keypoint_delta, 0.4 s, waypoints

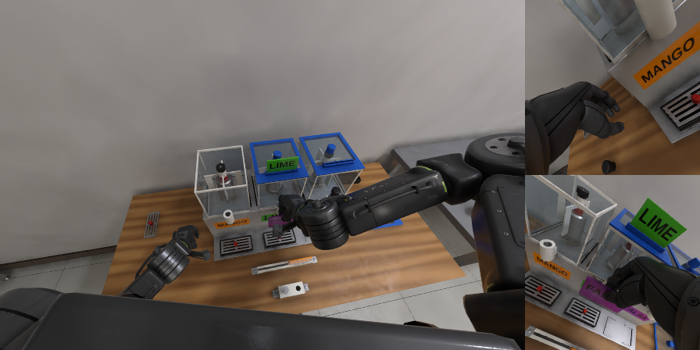R 61 480 224, -17 99 -1, -10 -1 100, 0, tips 13 34 104, 19 45 105, 6 46 105, -9 35 47, -19 36 43. L -235 629 203, -2 100 5, 24 5 -97, 16, tips 13 -24 105, 20 -54 105, 5 -53 105, -8 -34 56, -18 -33 50. Base. Head 5 52. Camera 771, 0 79 62, 100 0 0

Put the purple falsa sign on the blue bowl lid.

R557357585517502497516502506t502517492i498490496m499492496r500500500l500500500 L500500500499499504501500495t500501500i500500500m500501500r500500500l500500500 B500500500
